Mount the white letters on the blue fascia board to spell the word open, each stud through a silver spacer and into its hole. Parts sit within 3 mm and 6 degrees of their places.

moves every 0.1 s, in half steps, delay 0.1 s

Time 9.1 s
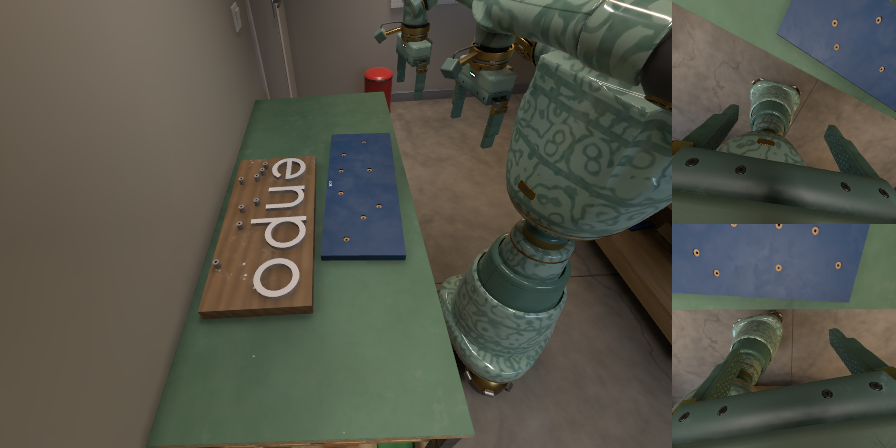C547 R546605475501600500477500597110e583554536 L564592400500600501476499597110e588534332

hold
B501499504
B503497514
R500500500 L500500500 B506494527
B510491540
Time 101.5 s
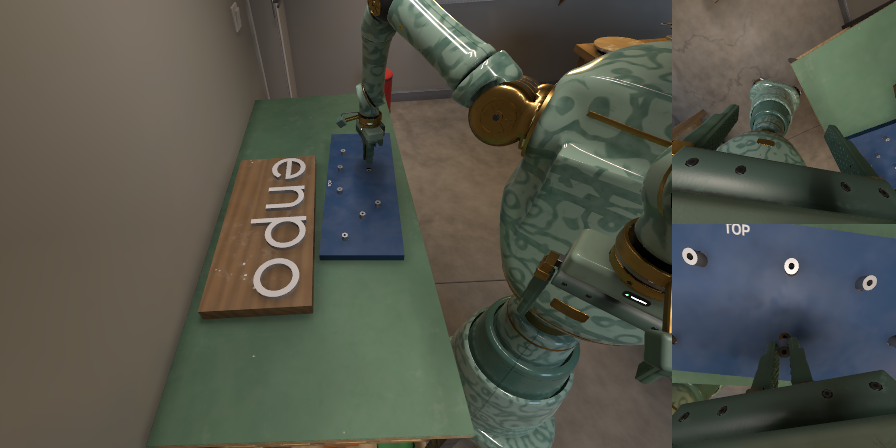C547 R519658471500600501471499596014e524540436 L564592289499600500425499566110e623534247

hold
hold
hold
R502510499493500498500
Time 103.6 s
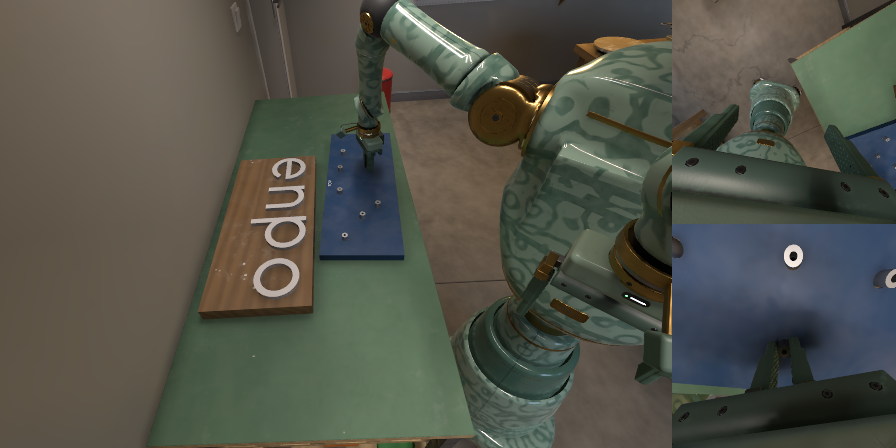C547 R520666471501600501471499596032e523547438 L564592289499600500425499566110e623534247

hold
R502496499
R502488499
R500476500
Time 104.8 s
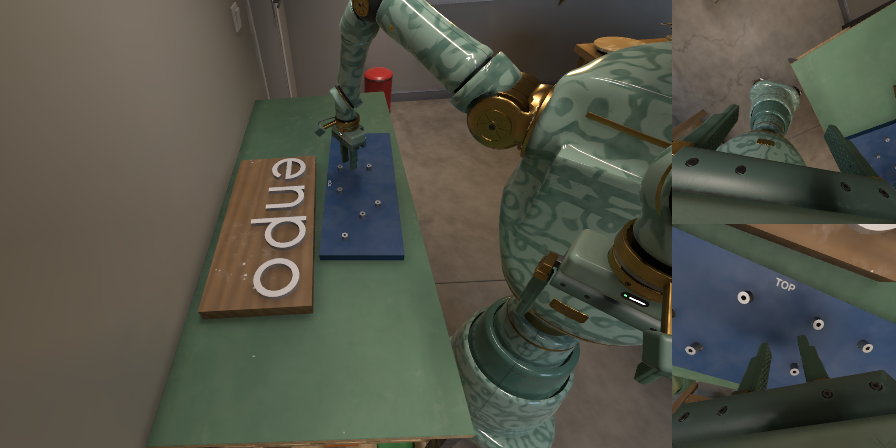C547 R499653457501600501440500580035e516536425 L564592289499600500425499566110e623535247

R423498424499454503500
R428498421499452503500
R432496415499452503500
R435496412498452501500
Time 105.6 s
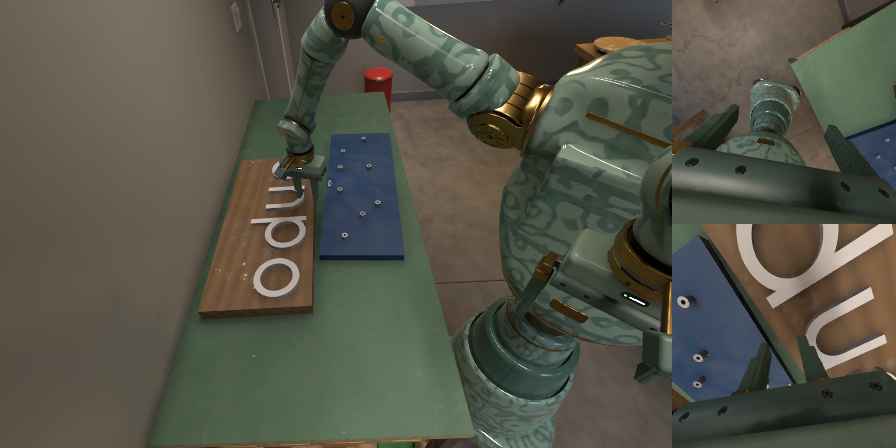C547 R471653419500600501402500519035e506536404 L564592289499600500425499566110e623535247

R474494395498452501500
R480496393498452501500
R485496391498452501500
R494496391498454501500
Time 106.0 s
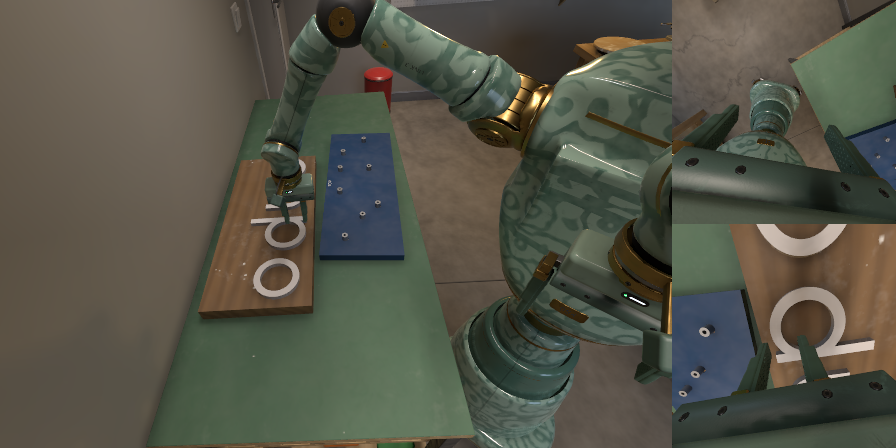C547 R466652395500600501402500482035e503535391 L564592289499600500425499566110e623535247

R500498392498456501500
R504500398498458501500e498500461
R505510418498466501500e494510481
R505520444498476501500e489520493
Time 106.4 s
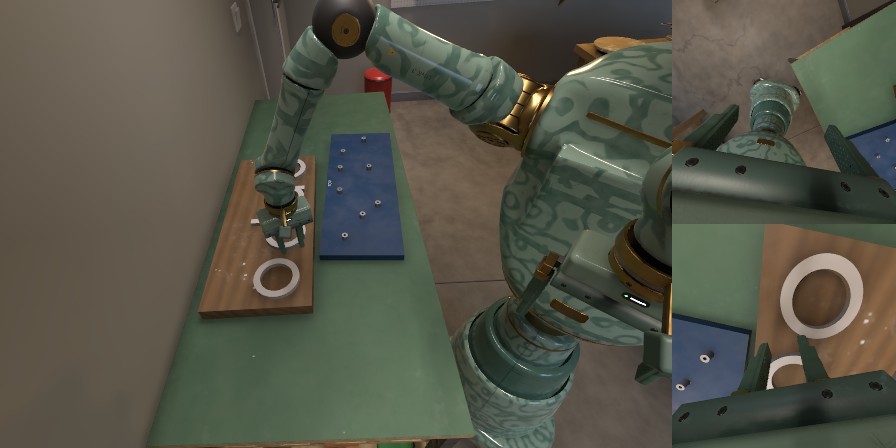C547 R467653374500600500412500453035e502536382 L564592289499600500425499566110e623534247

R503526470e489522497
R499520492500498500500e491518505
R500510500
hold
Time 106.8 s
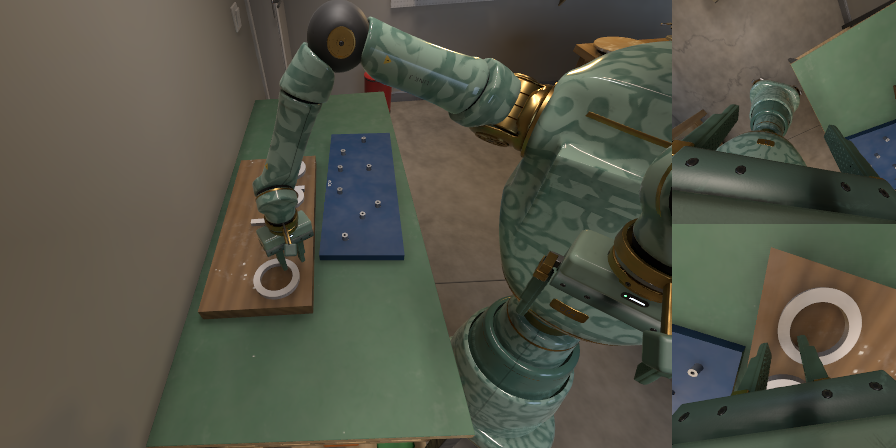C547 R467658370500600500414501448035e500540382 L564592289499600500425499566110e623535247

hold
hold
R500512500
R499522498
R499522498
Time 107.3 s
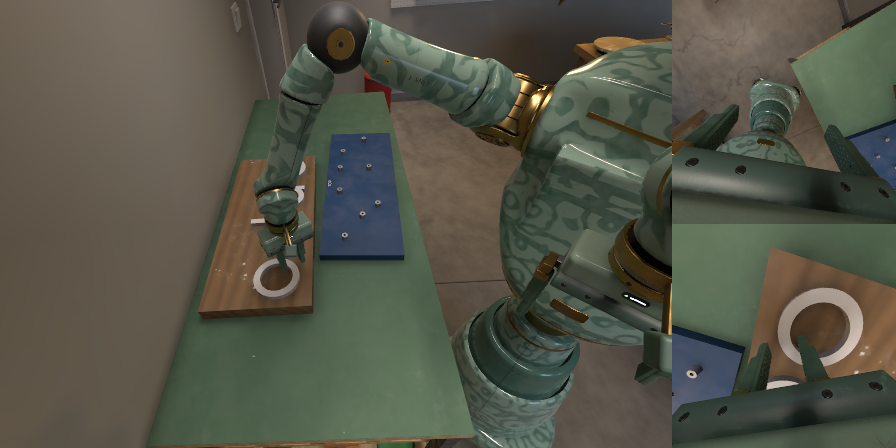C547 R467660370501600500414501449035e500542381 L564592289499600500425499566110e623534247

R499518498499500503500
R500512500
R503508501500500500465
hold
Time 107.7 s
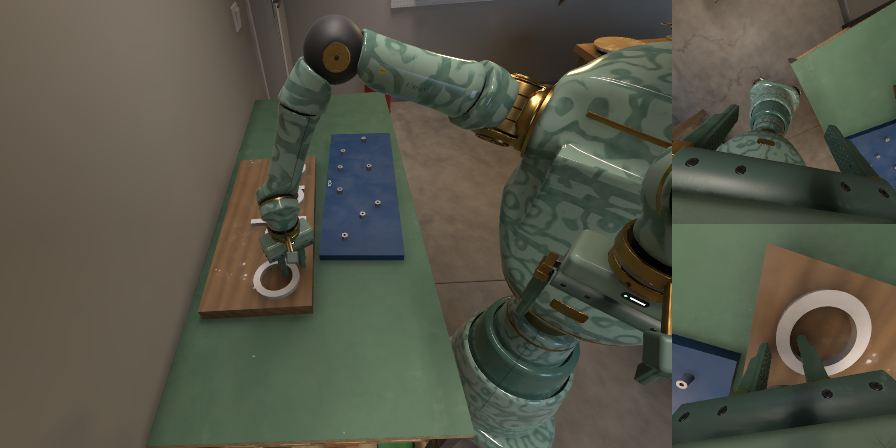C547 R467663369500600500414500449035e499544381 L564592289499600500425499566110e623534247

hold
hold
hold
R500488500
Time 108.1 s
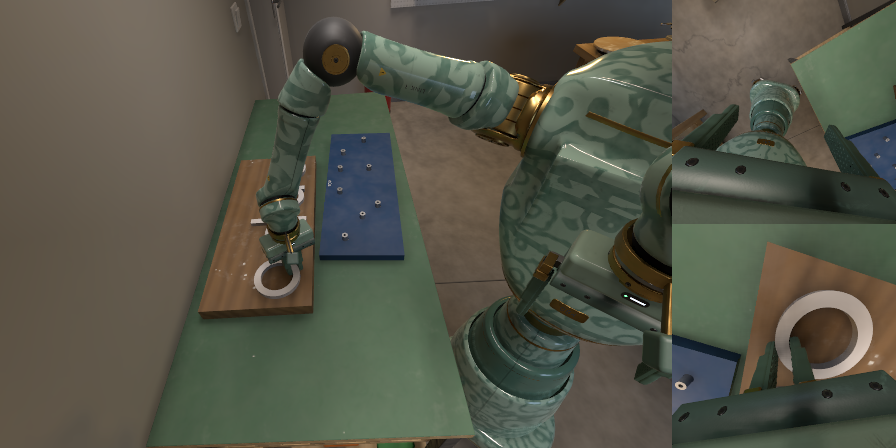C547 R467664369500600500414500449017e499544381 L564592289499600500425499566110e623534247

R500474500
R502454499
R503440501500498500500e521456518
R504434501500494500500e523456532
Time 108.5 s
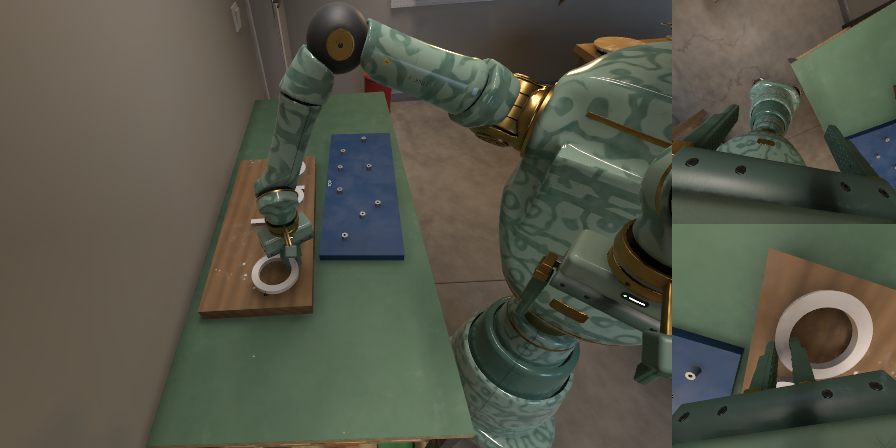C547 R467655369500600500414500448017e502537383 L564592289499600500425499566110e623534247

R506438506500488500500e524460541
R511456513500466500500e520472542
R518476522500444500500
R521490527500430500500
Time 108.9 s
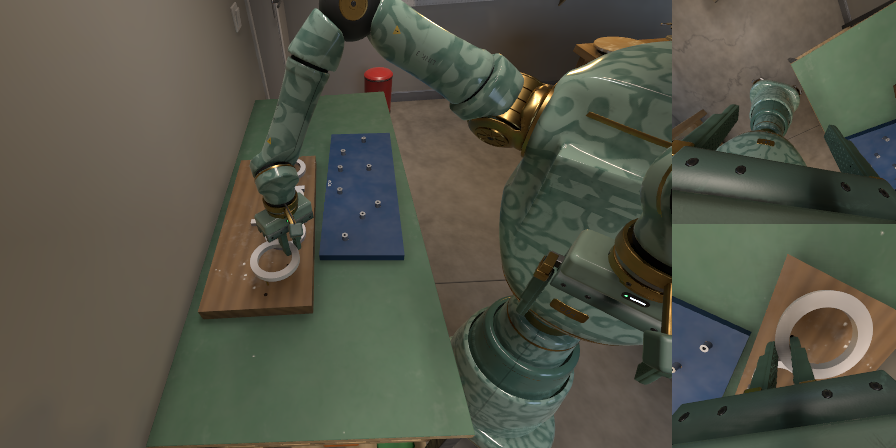C547 R469645372500600500430500429017e506531392 L564592289499600500425499566110e623535247

R525496530501420502500
R527500531501418502500
R527500531501416502500
R525500532501418502500
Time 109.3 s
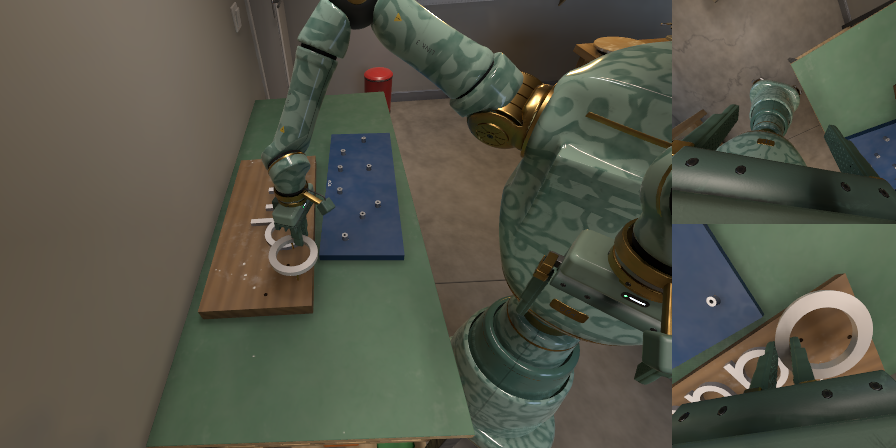C547 R474645379500600500483500401017e509530402 L564592289499600500425499566110e623535247

R525500532501418502500
R525500530501418502500
R525500530500416500500
R525500532500416500500
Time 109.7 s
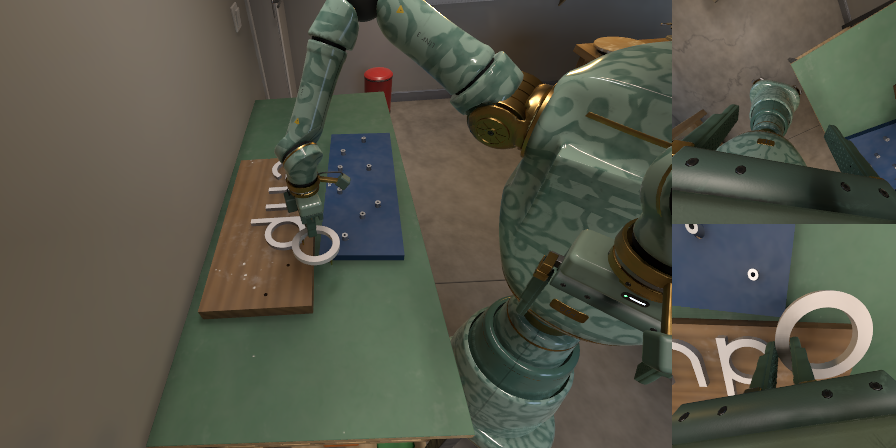C547 R479645385500600500545500411017e512530411 L564592289499600500425499566110e623535247

R525500532501416502500
R527500531499416503500
R527500531500416500500
R525500532500416500500
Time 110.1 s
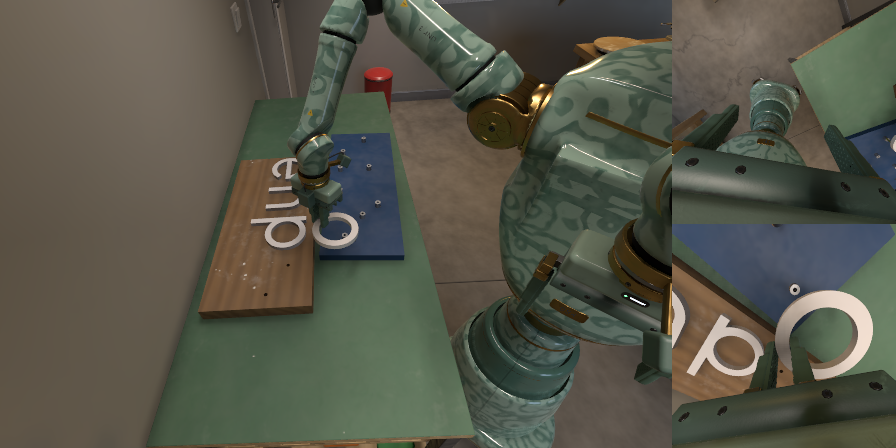C547 R485645392500600500589500455017e517530419 L564592289499600500425499566110e623535247

R525500532501418502500
R525500532501416502500
R525502530501416502500
R523508526500426500500
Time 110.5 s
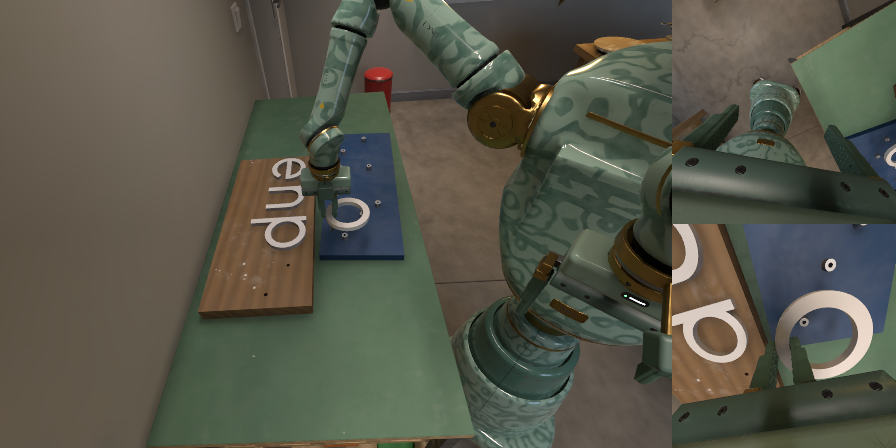C547 R490645399499600500599501515017e521530425 L564592289499600500425499566110e623535247

R518512523500440500500
R511516515500462500500
R506518506500482500500
hold
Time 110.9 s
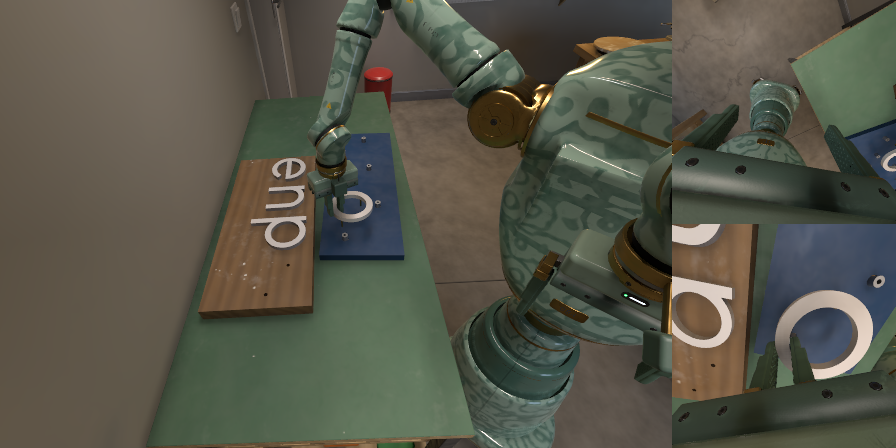C547 R493649403500600499589500545017e521532427 L564592289499600500425499566110e623535247

hold
hold
hold
R504506499504502501500
R505512496506502500500
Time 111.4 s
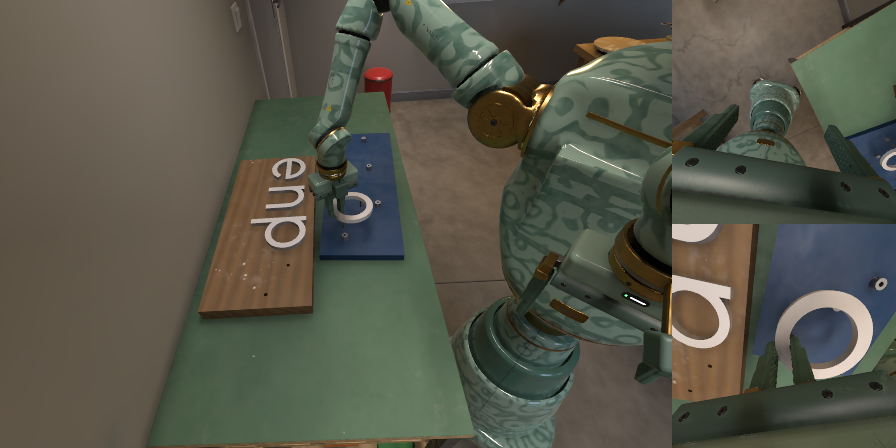C547 R493649403500600500589500545017e520532426 L564592289499600500425499566110e623535247

R505516496504502501500
R505516496504502499500e482506485
R504514499502502499500
R503514501
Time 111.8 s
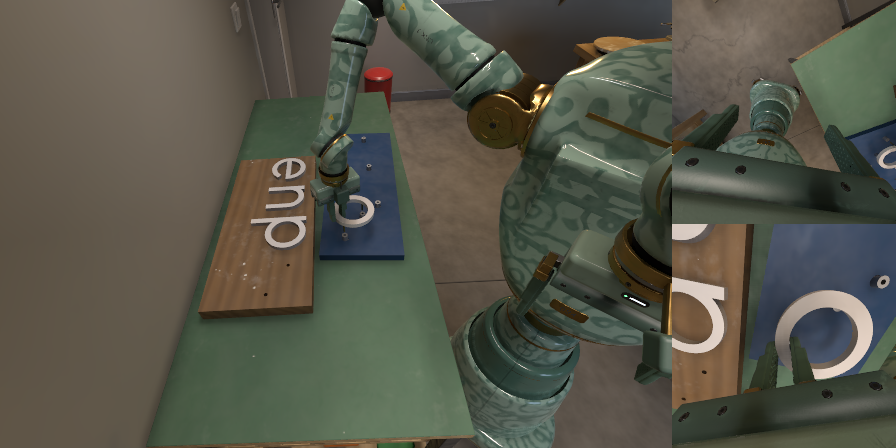C547 R494653402500600504590498544017e517534423 L564592289499600500425499566110e623534247

R500512500
R500510500
R500510500
R500510500
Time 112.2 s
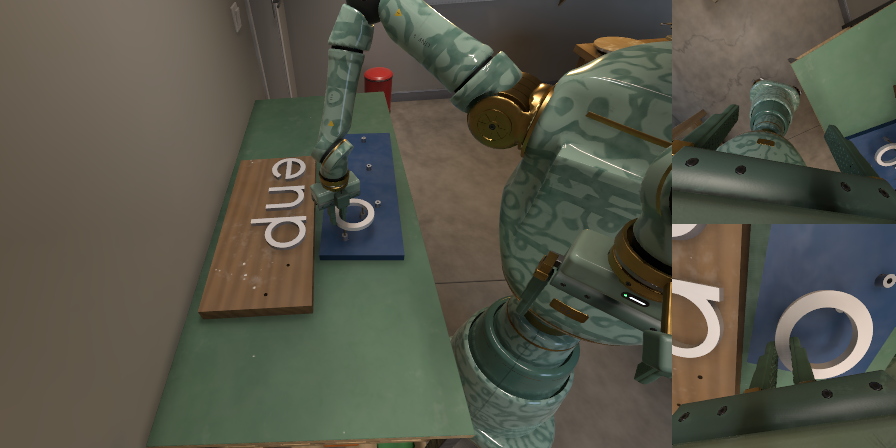C547 R494656402500600503590498543017e515536423 L564592289499600500425499566110e623534247

hold
hold
hold
R502506499
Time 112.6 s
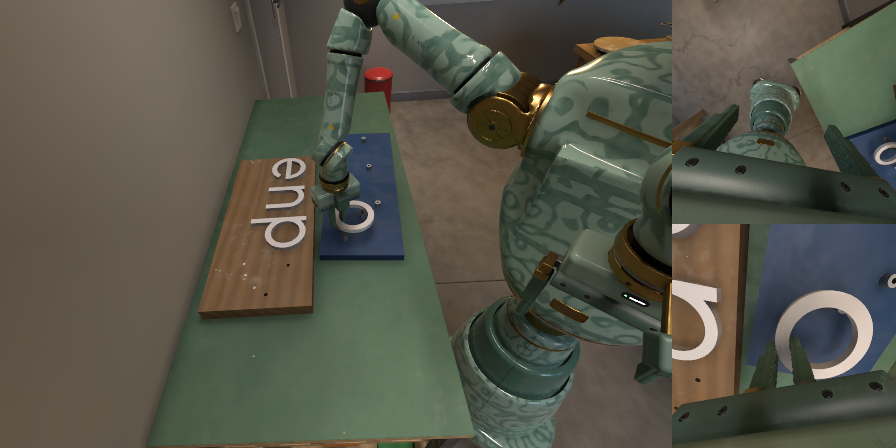C547 R494657402500600503590499544017e515536423 L564592289499600500425499566110e623534247

R502514499
R502518499
R503518501
R501516502
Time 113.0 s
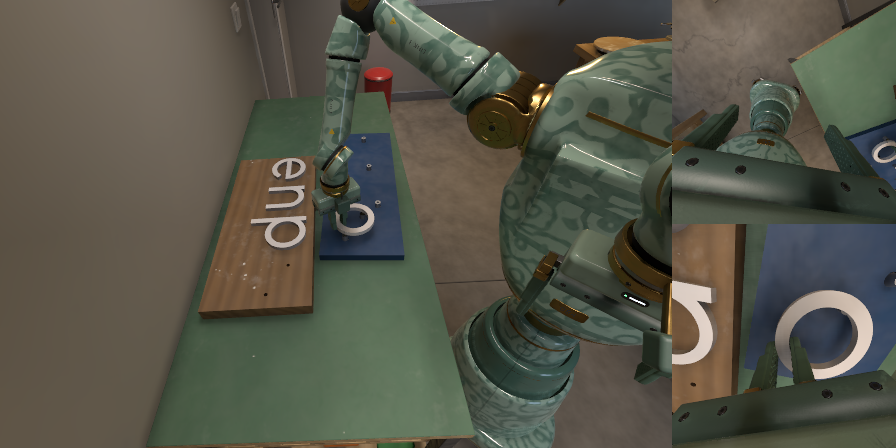C547 R494661402500600503590499544017e513540423 L564592289499600500425499566110e623534247

R500514500
R502512499500502500500
R502508499
hold
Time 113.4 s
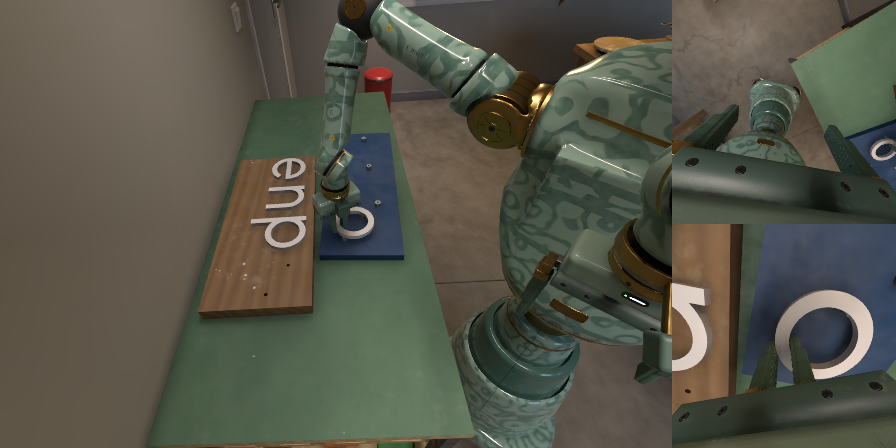C547 R494663402500600503590499543017e512542423 L564592289499600500425499566110e623534247

hold
hold
R502504499500500500510
hold
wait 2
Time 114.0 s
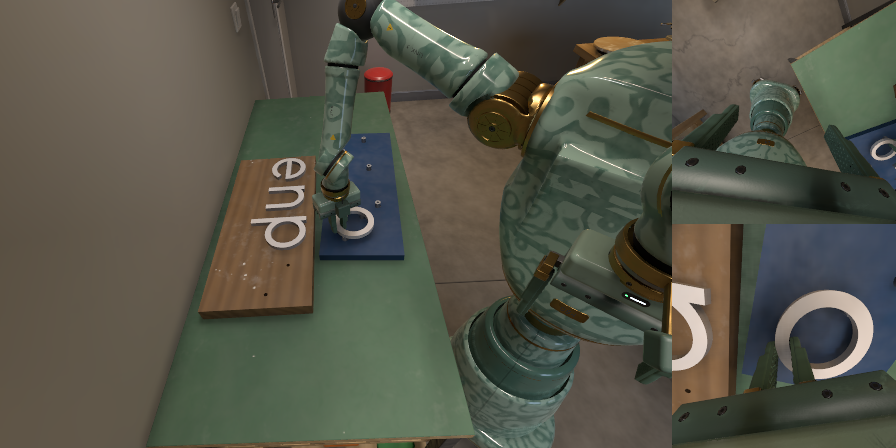C547 R494663402500600503590499544017e512542423 L564592289499600500425499566110e623534247

hold
hold
hold
R501498502
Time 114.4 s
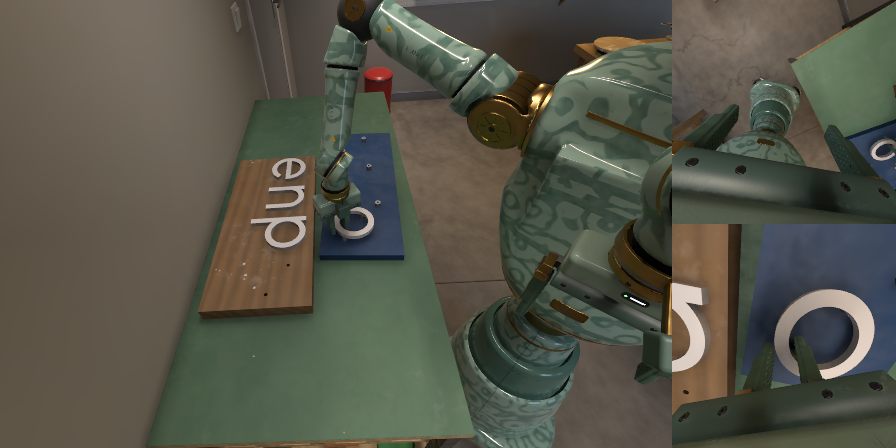C547 R494664402500600503590499543027e512542423 L564592289499600500425499566110e623535247

R501492502
R500486500
R497474499500502500500
R494460500500504500500
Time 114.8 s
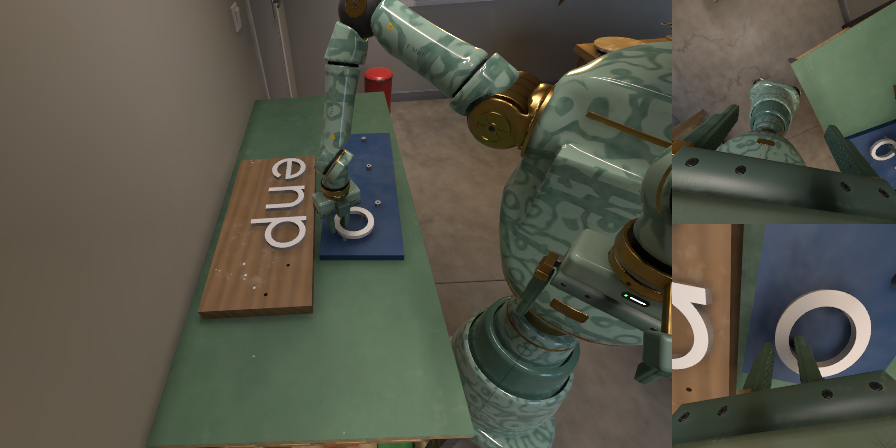C547 R494661402500600503590499543027e513540423 L564592289499600500425499566110e623534247

R479458501500510500507
R461468498497520499500
R448480496497528499500
R439490495497532499500
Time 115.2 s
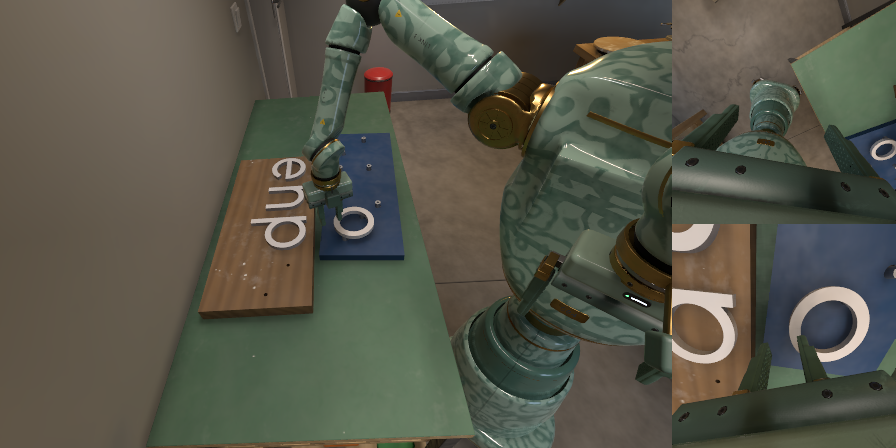C547 R486653401500600502595499530034e515537424 L564592289499600500425499566110e623534247

R436496496498532501500
R436496496496532501500
R446504497496528501500
R461518498498520501500
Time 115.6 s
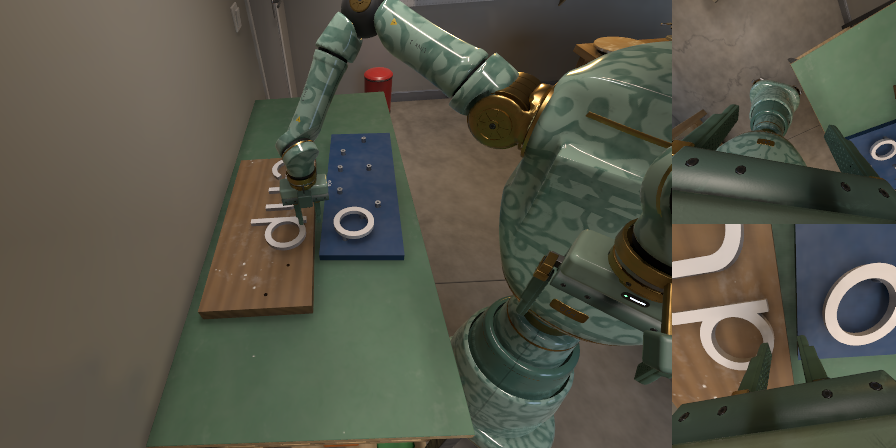C547 R473653400501600500600499507034e513544426 L564592289499600500425499566110e623534247

R477526499501512502500
R491522499
R497514499
hold
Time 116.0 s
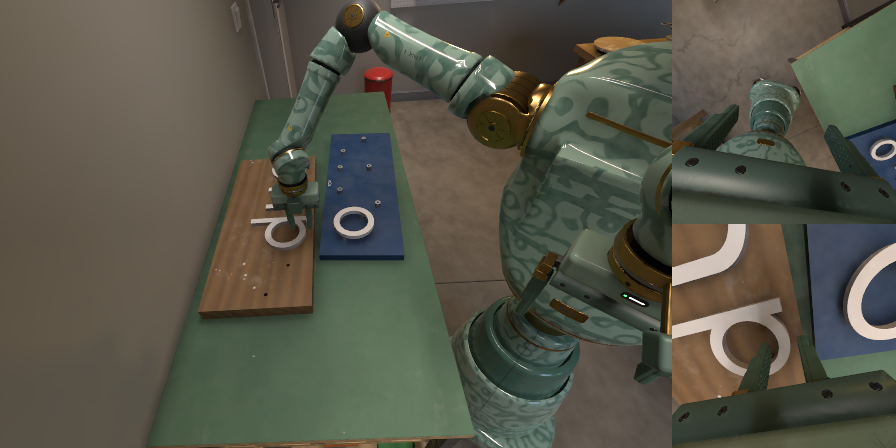C547 R470658400500600500600500502034e510549426 L564592289499600500425499566110e623534247

hold
hold
R500508500
R500518500500498500500
R500520500
